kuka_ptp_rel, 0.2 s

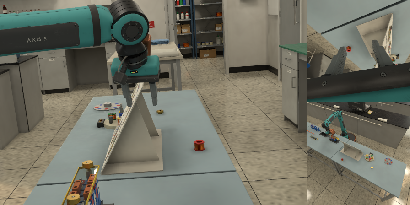R joints -10 5 84 24 80 -67, 723 213 259, 11 43 -90, -97 26 0, 55. Base. Camera 654 -787 488, 10 97 -23, 99 -12 -8

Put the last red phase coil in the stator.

PTP_REL {A1 -2.07, A2 3.46, A3 -3.14, A4 1.90, A5 -1.23, A6 -0.51}
